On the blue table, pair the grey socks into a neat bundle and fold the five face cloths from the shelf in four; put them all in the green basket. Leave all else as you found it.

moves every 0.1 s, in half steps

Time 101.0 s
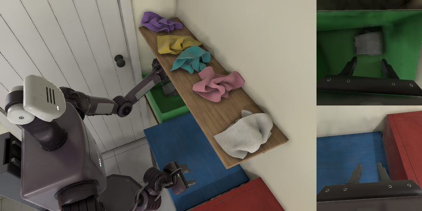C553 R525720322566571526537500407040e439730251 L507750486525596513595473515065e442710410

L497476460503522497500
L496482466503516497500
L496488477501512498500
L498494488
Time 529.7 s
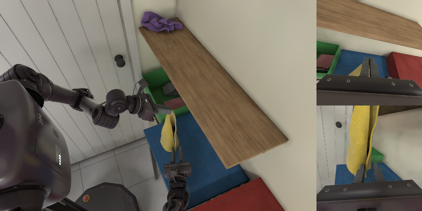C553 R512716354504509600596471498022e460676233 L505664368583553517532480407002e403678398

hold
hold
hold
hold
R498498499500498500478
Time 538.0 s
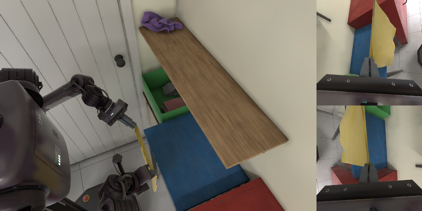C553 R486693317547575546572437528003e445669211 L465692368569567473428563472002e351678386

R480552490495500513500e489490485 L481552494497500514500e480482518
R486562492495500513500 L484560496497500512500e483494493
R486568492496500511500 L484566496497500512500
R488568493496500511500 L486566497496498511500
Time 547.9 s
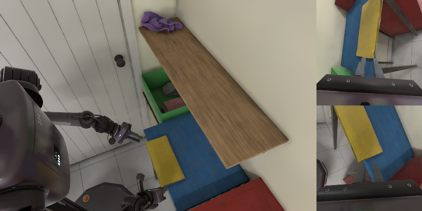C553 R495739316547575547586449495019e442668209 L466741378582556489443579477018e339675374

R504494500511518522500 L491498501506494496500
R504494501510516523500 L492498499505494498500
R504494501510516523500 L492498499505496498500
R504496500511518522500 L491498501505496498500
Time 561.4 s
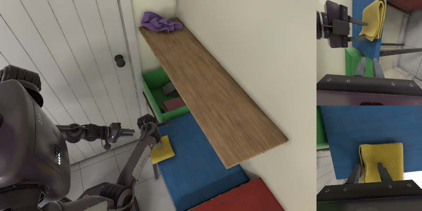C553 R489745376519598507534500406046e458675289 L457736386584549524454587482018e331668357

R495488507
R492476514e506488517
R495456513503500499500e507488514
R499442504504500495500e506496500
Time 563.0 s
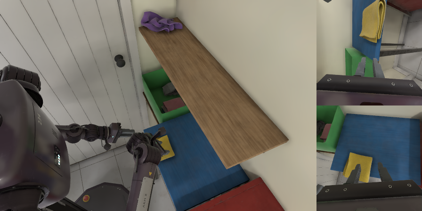C553 R498715352544584532558501419046e470674251 L457736385584549524454587482018e331668358

R500496485
hold
hold
hold
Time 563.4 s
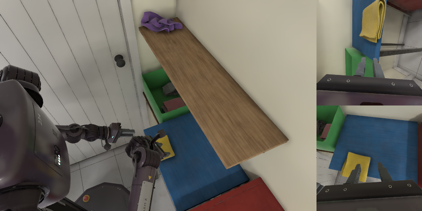C553 R498714351545583533560500420046e471673248 L457736385584549524454587482018e331668358

R508504512499504504518 L500498500500500500512
R519512527497508507500 L499498502
R529520542496512509500 L502496505500498500500
R536528551495514513500 L503496508
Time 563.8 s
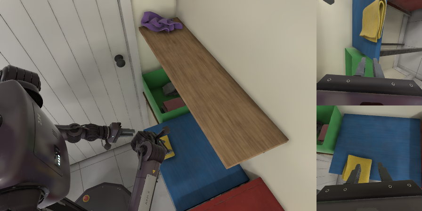C553 R502717356543586529555501416046e470675257 L457735386583550524454587482018e332669358

R534534550494516515500 L506494511
R527538545494516515500 L506492513
R525540540495516513500 L506490511
R520542536495516513500 L508488512499498502500
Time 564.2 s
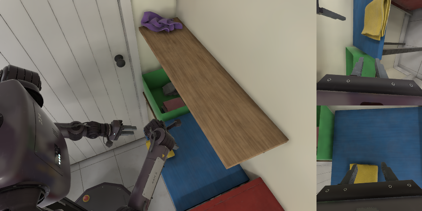C553 R509726367535591520544503410064e470673273 L459734389583550525454587481030e332669359

R515546532495514513500 L509488514501496503500
R512550529496510511500 L510488517
R509558525495506507500 L511486520504494501500
R506564522494502504500 L513484522503492503500
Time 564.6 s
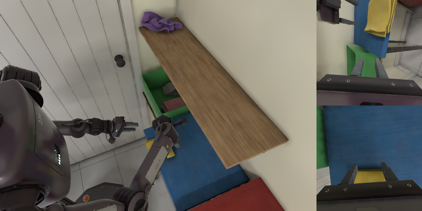C553 R512738374529595513537502407064e470669286 L461732393582551528453586481030e334671359

R500566511495500502500 L521480528502494505500
R494560500 L529476535502496505500
R478540489500498500500e496504500 L536474540500498504500
R465516484 L540474544499500504500
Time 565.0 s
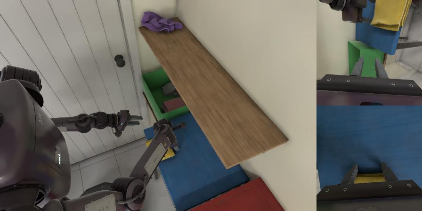C553 R510750375527596510537499407064e468667292 L468727401579553531450585480030e339675362

R479492487 L542476545498500506500
R499474493 L545478544497500507500
R509460493504496495500 L545482539497500507500e553528530
R509450488506492490500 L540488533497500507500
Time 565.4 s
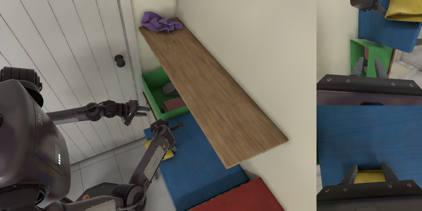C553 R508746374529595512538500408064e469669286 L478723411576558530446582478030e349681370

R511446472509488484500 L539492526498500506500
R512442460510486480500 L535494525498500506500
R509444450510486480500 L534494522497500507500
R509442445510486480500 L532494522497500507500
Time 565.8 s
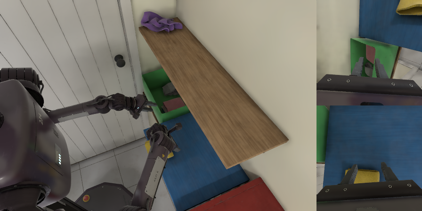C553 R511734366540589522547501412064e473671269 L486722417573562528442578477030e359685375

R510444444510486480500e530480409 L531496519497500507500
R507448445512486481500 L529498518499500508500
R503450449512486481500 L528498516498500506500
R497454454513486479500 L526498515498500506500
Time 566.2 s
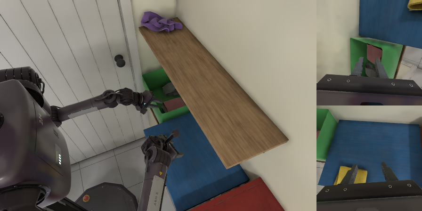C553 R512722355549580534556500417064e479666249 L493722422569567527438575475030e369687379

R492456456517486479500 L524500514498500506500
R488460454519488480500 L524502514497500507500e546504508
R482462454519488480500 L524502514497500507500e547504506
R476464454519488480500 L523502513498500506500
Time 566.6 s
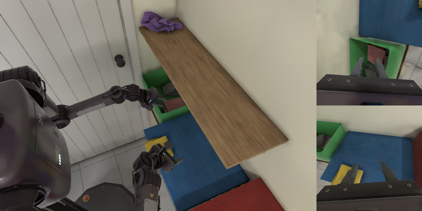C553 R510713345557566549564501424064e483653231 L499722425566571526434571474030e378687381

R472466457519488480500 L521502513498500506500
R469466459520488478500 L519504512497500507500
R466466467518488477500 L517504511497500507500
R464466472518488477500 L516504509498500506500
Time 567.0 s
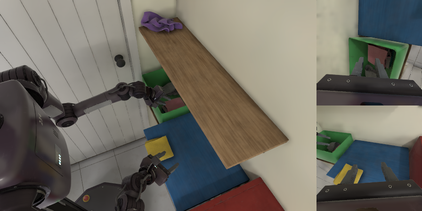C553 R503705336560550562571501430064e480647220 L504724428562575524431567472030e385687384

R463468481522490478500 L516504509498500506500
R464468488523490479500e486510492 L514504508498500506500
R462470491523490479500e489512496 L512506507498500506500
R461470491523490479500e487514495 L510508506498500506500
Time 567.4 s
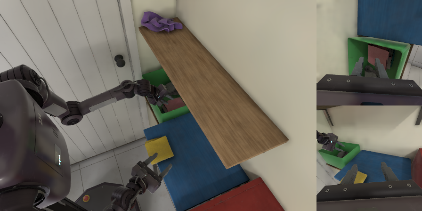C553 R496698332561529574577501436064e477648217 L508725430559578523428563471030e391686385

R463472490520490482500 L507506505498500506500
R467476491519490484500 L507504503499500504500
R474484494516494487500 L504504501
R482490497510496491500 L502502501499500502500
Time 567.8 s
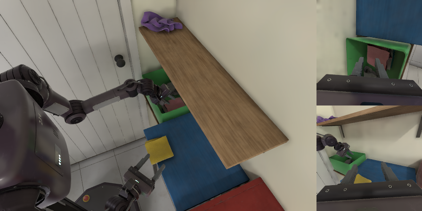C553 R489693330559511580581500441064e474651215 L509726431556580522426561470030e395685386

R489494500
hold
R498498499
hold
L498498499500498500494
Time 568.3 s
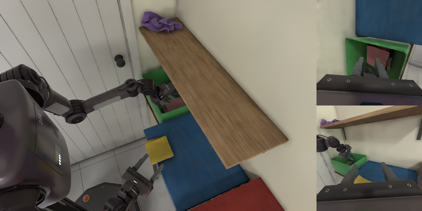C553 R488693330558509581581500442064e474651215 L510727431556580522426560470030e395685386

L497498501496494499500
L495498502493490497500
L492498503489484496500
L492498503485478494500
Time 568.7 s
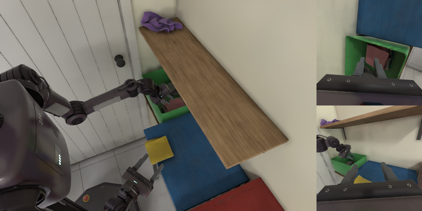C553 R488693330558509581581500442064e474651215 L509727432556580522430559461024e396686385

L492498503483476495500
L491498505483474495500
L491498505483474493500
L492500503483476495500
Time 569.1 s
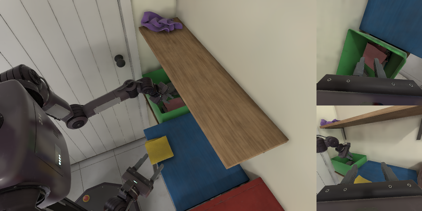C553 R488693330558509581581500442064e474651215 L508727433555581522441556441024e397686380

L491498505483476495500
L491498505485476494500
L490500503485474494500
L490498503483474495500
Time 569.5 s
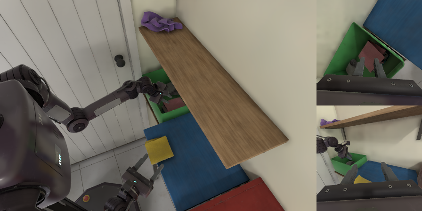C553 R488693330558509581581500442064e474651215 L506727434554581522456549425024e399687376

L492498503483476495500
L491498505483476493500e518500477
L490500503483476495500
L490500503482476497500
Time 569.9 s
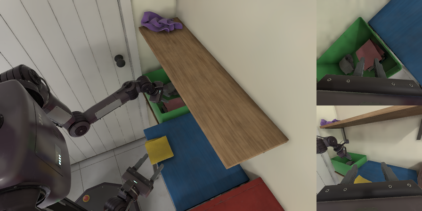C553 R488693330558509581581500442064e474651215 L504727435553582521474539412024e402687371

L490500504484474498500
L490500503484474498500
L490502503484476498500
L490502503482476497500
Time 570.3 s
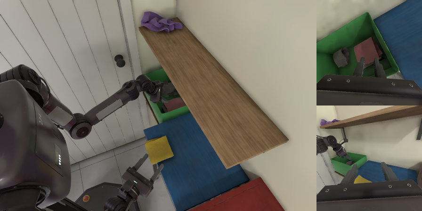C553 R488693330558509581581500442064e474651215 L503727435551584520492528404024e404687368

L490504504482476497500
L490504503482476497500
L488504502483476500500
L488504502484474498500
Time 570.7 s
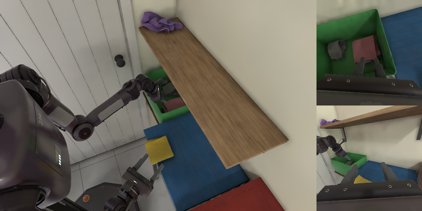C553 R488693330558509581581500442064e474651215 L501729436549585517510514402024e407686365

L490506503482474497500
L490504503482476497500
L490504503484478498500
L490504503486480499500
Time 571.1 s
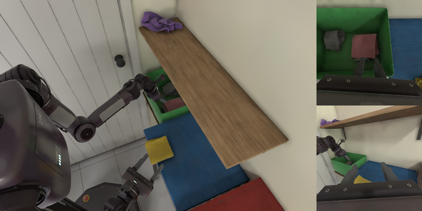C553 R488693330558509581581500442064e474651215 L499730437548587515529500404024e410685363

L493502501490486498500
L494502500494490500500
hold
hold
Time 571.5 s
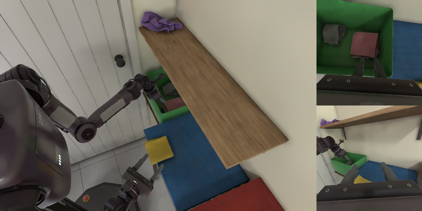C553 R488693330558509581581500442064e474651215 L498731437547587514537495407024e411685362

hold
R497500501 L497498501
R498506499e503506503 Le500506506
R496512499e502512501 Le500514506
R498518499e502520501 L498496499e502520505
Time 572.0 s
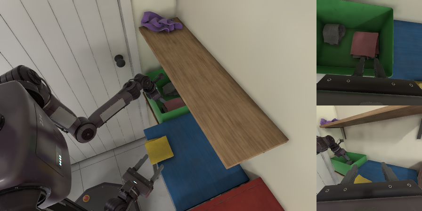C553 R488694330558509581581500442064e474653215 L498731437547587514537495407024e410686363

R498524499e502526501 Le505526504
R498530499e502532501 Le504530506
R497534501e500536500 Le504534506
R497536501e500538500 L497498501e505536509
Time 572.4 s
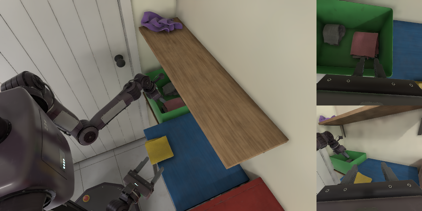C553 R488701330558509581581500442064e474659215 L498730437547587514536495407024e411693363

R498538499e502538501 Le505538509
R498538499e502538501 Le504538510
R498538499e502540501 Le506538511
R497536501e500538500 Le507536509
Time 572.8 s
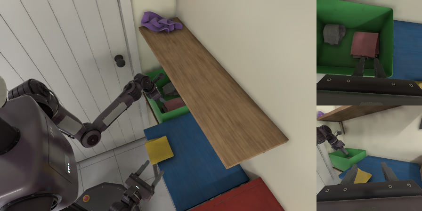C553 R488710330558509581581500442064e474668215 L498730437547587514536495407024e411701365

R497532501e500534500 L498500499e507532509
R498526499e502528501 Le505526509
R496522499e502522501 Le505522509
R498516499e502516501
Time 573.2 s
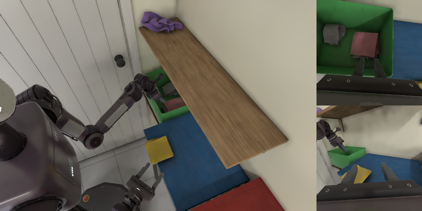C553 R488716330558509581581500442064e474675215 L498731437547587514536495407024e412708366

R498510499e502510501
hold
hold
L502512501496500505500
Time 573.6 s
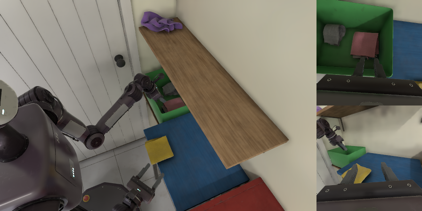C553 R488718330558509581581500442064e474676215 L498730437547587514536495407024e412709366

L506524502494500510500
L509536504491500516500
L510546502490502520500
L507550503489502522500
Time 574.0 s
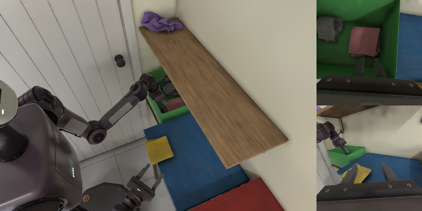C553 R488718330558509581581500442064e474676215 L500738437537593508537494407024e415707373

L504548501488500523500
L500548500489500522500
L498548499491502516500
L496546499492502514500
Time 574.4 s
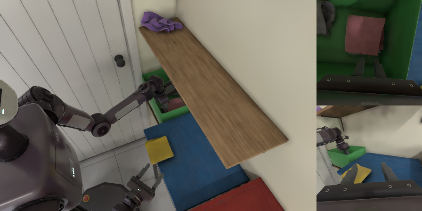C553 R488718330558509581581500442064e474676215 L501750438521598500537492407024e419704380

L496540499493502512500
L498528499494502509500
L498518499497500507500
L496510499499500504500
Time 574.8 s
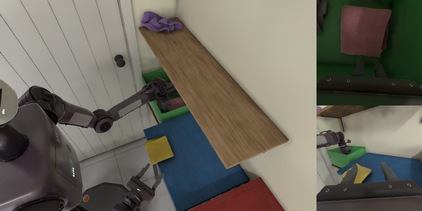C553 R488718330558509581581500442064e474676215 L501757438513599496537491407024e422701384

hold
hold
hold
hold
L498502499
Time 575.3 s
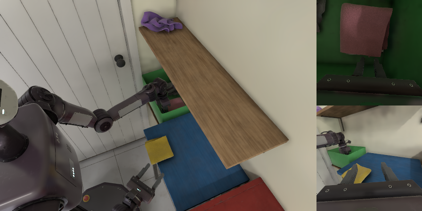C553 R488718330558509581581500442064e474676215 L501757437513599495537491407024e422701384

L498508499499500502500
L498510499
L498510499
L498510499497500501500
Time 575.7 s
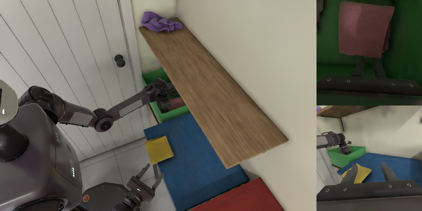C553 R488718330558509581581500442064e474676215 L501759437512599495537491407024e423700384

L496510499
L497508501499500502500
L496510499
L498508499
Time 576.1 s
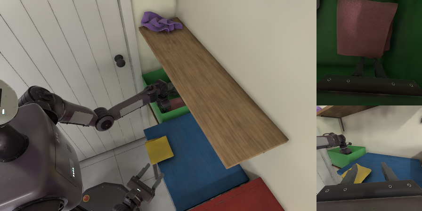C553 R488718330558509581581500442064e474676215 L501762437511599494537490408024e424700385

L498510499499500502500
L498510499
L497510501
L496510500497500501500
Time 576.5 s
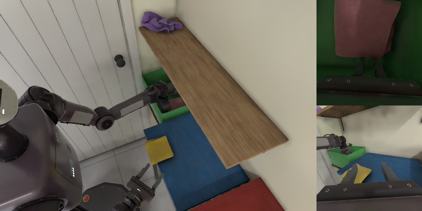C553 R488718330558509581581500442064e474676215 L501765437510599493537490408024e424699386

L498508499
L498506499
hold
L498500499
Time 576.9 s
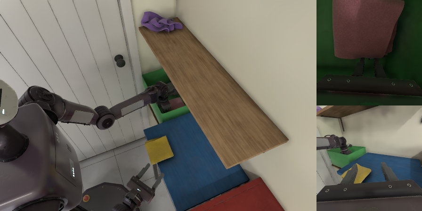C553 R488718330558509581581500442064e474676215 L501766437509599492537489408024e425698386

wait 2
L498498499500500500490
L498498499500500500490
L498498499500500500490
L498498499500500500490
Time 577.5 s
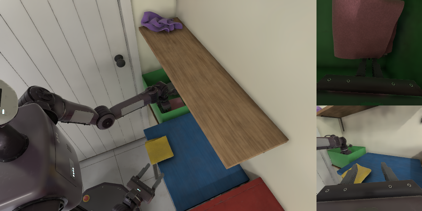C553 R488718330558509581581500442064e474676215 L501766437509599492537489408011e425698386

L498498499500500500493
L496498499500500500495
hold
L498500499
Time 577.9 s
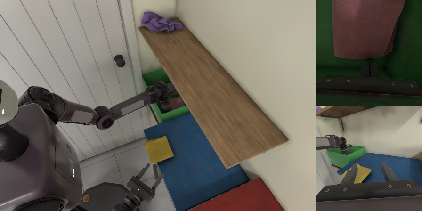C553 R488718330558509581581500442064e474676215 L500766437509599492537489408001e425698386

hold
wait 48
L498496499500500500523
hold
hold
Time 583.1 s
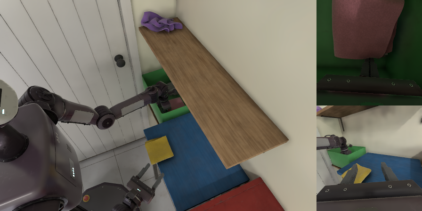C553 R488718330558509581581500442064e474676215 L501766437509599492537489408001e425698386

L499498497500502500500
L499496497
hold
hold
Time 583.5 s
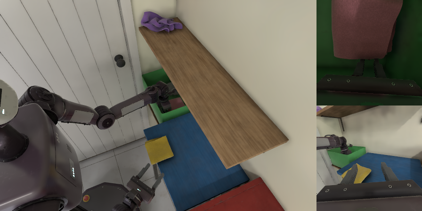C553 R488718330558509581581500442064e474676215 L501766437509599492536489407024e425698386

hold
L498500499
L498502499
L500504500
L500506500
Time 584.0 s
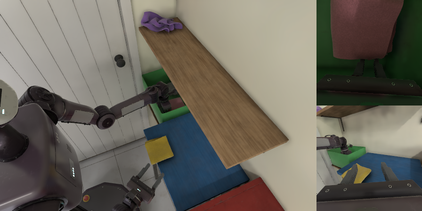C553 R488718330558509581581500442064e474676215 L501767437509599492536489407024e425698387

L500504500
L500504500502500501500
L498504499
hold
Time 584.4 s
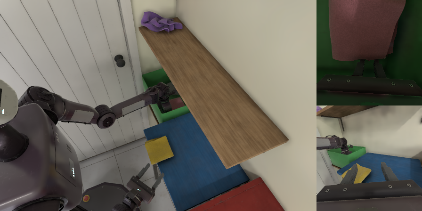C553 R488718330558509581581500442064e474676215 L501768437508599493536490407024e426697387

hold
hold
L498498499501498498490
L498498499501498498490
L498498499500500500490
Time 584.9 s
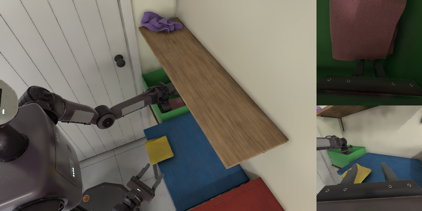C553 R488718330558509581581500442064e474676215 L501768437509599493537490408024e425698387

hold
hold
L498500499500500500493
L498498499500500500493
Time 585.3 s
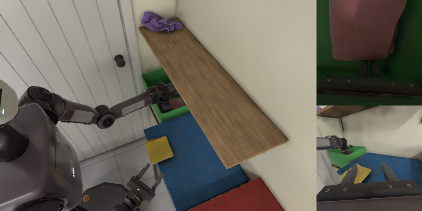C553 R488718330558509581581500442064e474676215 L501768437508599493537490408005e426697387

L498498499500500500495
hold
hold
hold
hold
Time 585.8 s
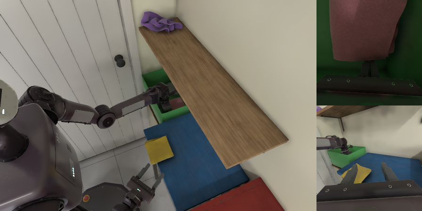C553 R488718330558509581581500442064e474676215 L501768437508599493537490407002e426697387

hold
hold
L499496493494500498500
L499494487489500496500
L501494481482500491500
